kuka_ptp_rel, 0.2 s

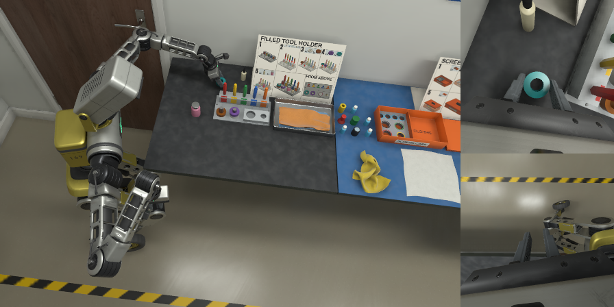R joints 113 95 -74 141 121 -115 -33, 208 -326 182, 0 0 -100, -100 7 0, 25. L joints 91 57 -98 81 -96 59 18, 586 356 38, 42 -5 -91, -13 -99 -1, 49. Torso joints 304. Base. Camera 317 -815 1387, 15 48 -87, 98 -20 6

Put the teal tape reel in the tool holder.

L: PTP_REL {A1 2.26, A2 0.23, A3 1.23, A4 0.28, A5 0.90, A6 3.26, A7 -0.49}
L: GRIP(39.0)
